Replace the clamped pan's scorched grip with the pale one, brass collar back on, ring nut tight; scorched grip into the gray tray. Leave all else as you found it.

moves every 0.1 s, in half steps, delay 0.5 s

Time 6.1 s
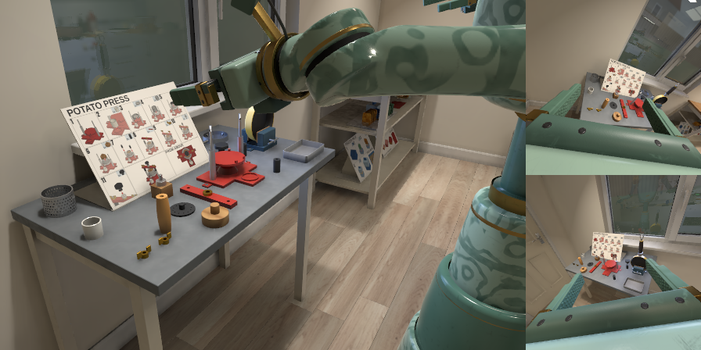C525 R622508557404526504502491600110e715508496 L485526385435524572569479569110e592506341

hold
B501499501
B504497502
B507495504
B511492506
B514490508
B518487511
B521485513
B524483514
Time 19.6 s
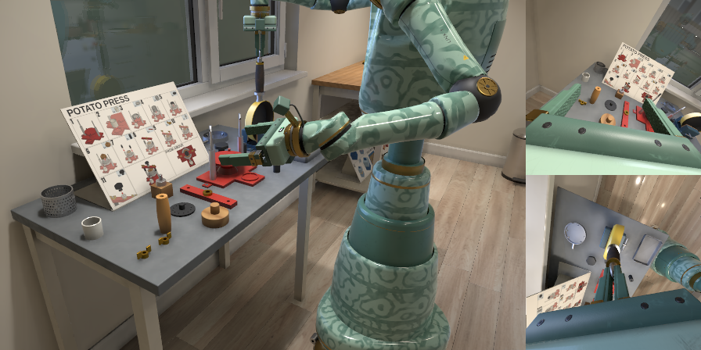C525 R500552612500600500598500522005e571506629 L488571444413524543539479590110e605545439

R502502504500396500500
R502502504500396500500
R502502504499398501500
R502502504499404501500
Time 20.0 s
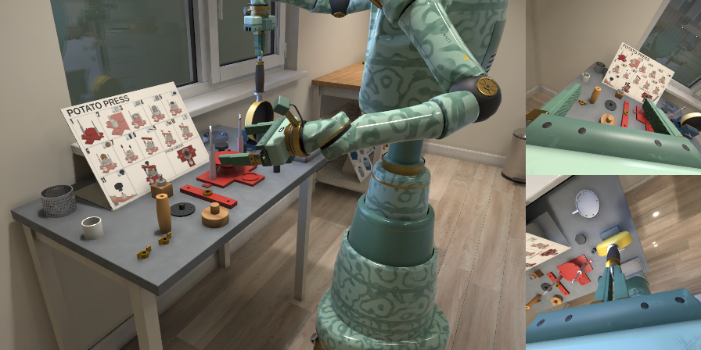C525 R500552612500600500554500584005e571509627 L488571444413524543539479590110e605545439

R502502504500440500500
R502502504500478500500
hold
hold
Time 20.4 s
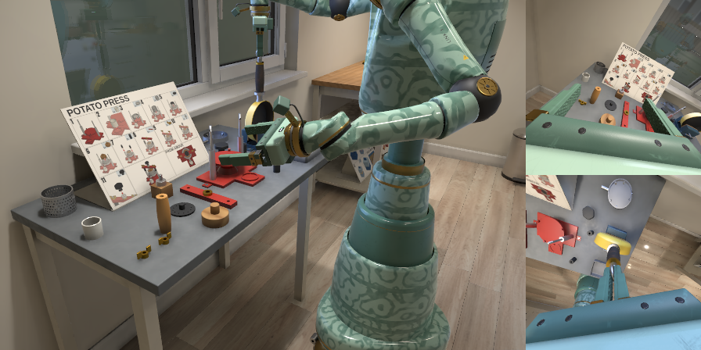C525 R500551612500600500471500596005e570511626 L488571444413524543539479590110e605545439

R501500501500500500500
hold
hold
hold
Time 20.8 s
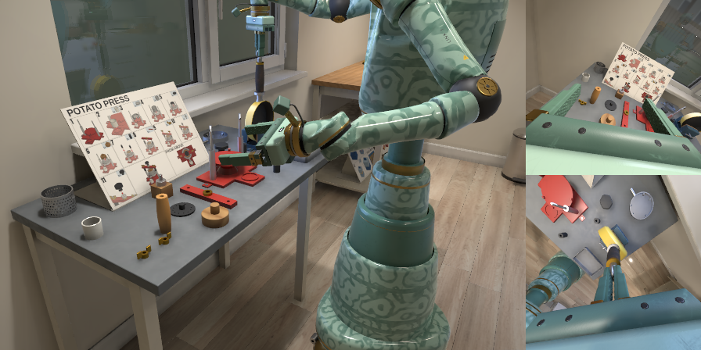C525 R500551612500600500446500584005e570512625 L488571444413524543539479590110e604545439

R501500501500500500500
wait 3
R501500501500502500535 L502498504500500500460
R500500503500508500500 L499496516501506499460
R502502504500520500500 L497494530501512499468
R500500503499554501500 L493490551503520497500
R500500500500588500500 L491486568504526496500
R500498500500606500500 L489484582504532493500
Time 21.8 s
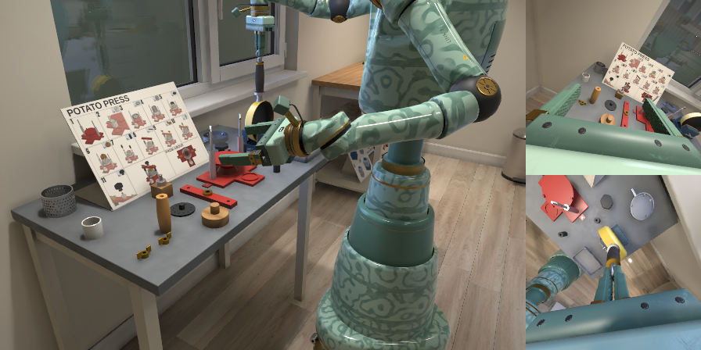C525 R500551612500600500445500583005e570512625 L488571444413524543539479590107e605545439

R500500500500608500500 L487484590504536493500
R500498500500608500500 L488482592505538494500
R501498499499608499500 L489482591505538494500
R501498499499608499500 L489480591504538493500
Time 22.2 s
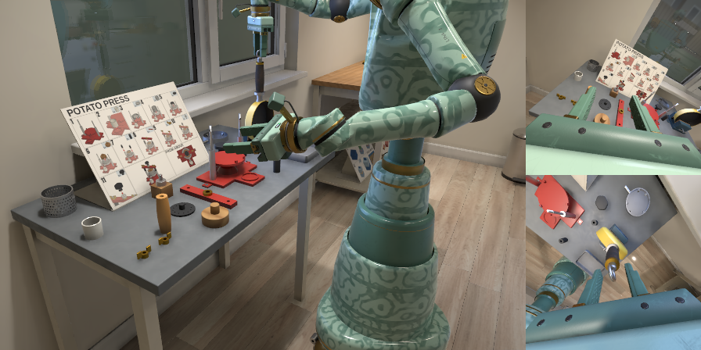C525 R500552613500600500471500596040e570511626 L487569453419525553548477584060e601543435

R500500500500610500500 L490480592504538493500
R501500501500610500500 L489480594504538493500
R501498501499608499500 L488480592504536493500
R500498500499608499500 L488478598503536491500
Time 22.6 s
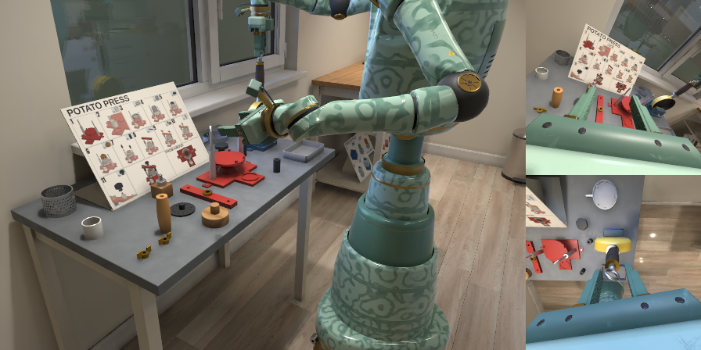C525 R500552613500600500549500587040e571508628 L484566472437526573567471568060e588541428

R501500499500608500500 L486476602500536492500
R501498499500608500500 L485474604495532490500
R500498500499610499500 L484472602490526490500
R500498500499610499500 L482472601484520491500
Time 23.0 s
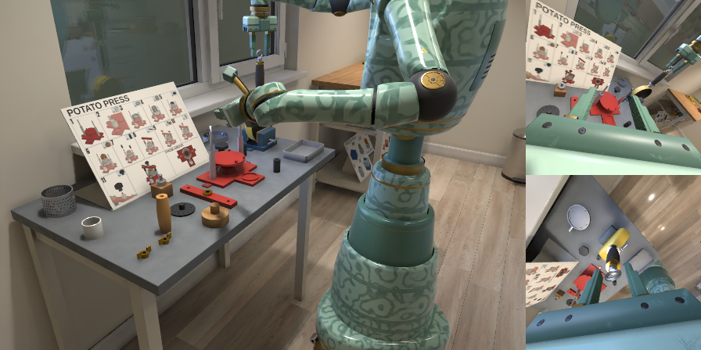C525 R501552613500600500597500524040e571505629 L481562492461526589582465546060e569540425

R501498501500608500500 L481472597480514489500
R503500500499608499500 L480472591473504491500e404462541
R503500500499608499500 L480472586466496493500e414466548
R501498499500608500500 L481474573464490494500
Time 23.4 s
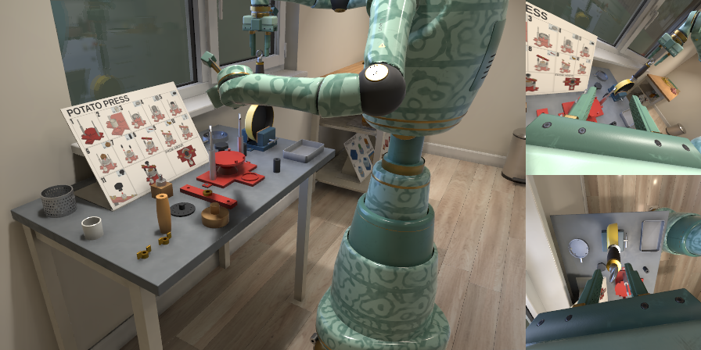C525 R500552613500600500578500437040e571502630 L478556518489530595588459523060e545536428

R500496500500608500500 L482476557466484495500
R501498499497608500500 L485478546466482498500
R501498499500608500500 L486480539467480500500
R501500499500608500500 L487482532467478500500
